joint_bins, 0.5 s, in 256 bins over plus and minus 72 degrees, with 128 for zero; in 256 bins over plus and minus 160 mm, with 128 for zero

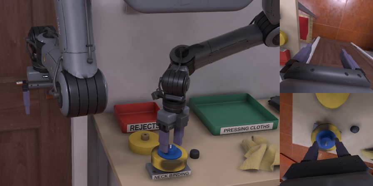R joints 28 29 -91 100 -57 -57 -65, 179 -87 100, 0 -1 -100, 48 -88 1, 54. L joints -29 -3 6 124 3 -95 -9, 265 277 219, 0 0 -100, 0 100 0, 94. Torso joints 697. Base. Camera -936 373 819, 87 -27 -42, -28 -96 5

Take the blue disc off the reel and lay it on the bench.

128 128 125 125 136 129 123 88 128 128 128 128 128 128 128 255 128 128 128 128
